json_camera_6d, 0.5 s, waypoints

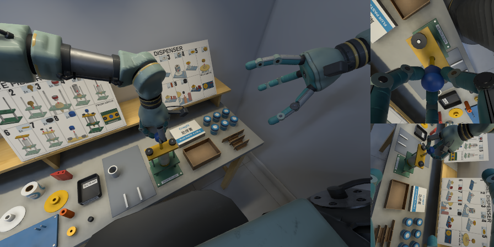R 202 -84 388, -79 32 52, -16 -93 32, 142, tips 0 -82 147, 71 41 147, -71 41 147. L -93 43 526, 0 68 74, 47 65 -60, 26, tips 0 22 145, 18 -10 145, -17 -10 145. Base. Camera 1500, 0 -68 -73
{"right": {"position": [0.202, -0.084, 0.388], "rotation": [-0.587, -0.168, -0.792, -0.164, -0.933, 0.319], "gripper": 0.142, "thumb": [0.000, -0.082, 0.147], "index": [0.071, 0.041, 0.147], "middle": [-0.071, 0.041, 0.147]}, "left": {"position": [-0.093, 0.043, 0.526], "rotation": [0.881, -0.348, 0.320, 0.473, 0.649, -0.596], "gripper": 0.026, "thumb": [0.000, 0.022, 0.145], "index": [0.018, -0.010, 0.145], "middle": [-0.017, -0.010, 0.145]}, "base": [0.000, 0.000, 0.000]}

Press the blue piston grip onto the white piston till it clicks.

{"right": {"position": [0.201, -0.084, 0.387], "rotation": [-0.587, -0.169, -0.792, -0.164, -0.933, 0.320], "gripper": 0.142, "thumb": [0.000, -0.082, 0.147], "index": [0.071, 0.041, 0.147], "middle": [-0.071, 0.041, 0.147]}, "left": {"position": [-0.094, 0.046, 0.529], "rotation": [0.880, -0.351, 0.320, 0.475, 0.647, -0.597], "gripper": 0.011, "thumb": [0.000, 0.010, 0.140], "index": [0.004, -0.001, 0.138], "middle": [-0.003, -0.002, 0.138]}, "base": [0.000, 0.000, 0.000]}
